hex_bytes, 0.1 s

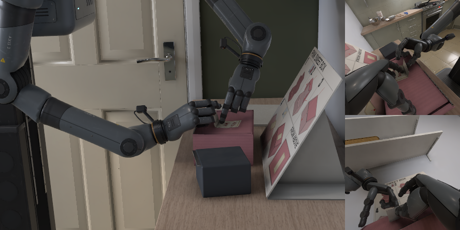R 89 384 1367, 88 12 47, 43 -63 -65, 15, tips 15 22 124, 25 65 125, 6 44 75, -13 40 66. L 135 403 1432, -28 94 18, 19 -13 97, 62, tips 17 7 123, 28 -99 125, 6 -44 75, -13 -40 67. Base. Camera 506, -1 27 96, 100 5 0

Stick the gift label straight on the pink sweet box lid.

81D822801800800800FFE81080A7FD8008008008008008008008008008008008008008008005AE800800800800800800800800800800800800800800800
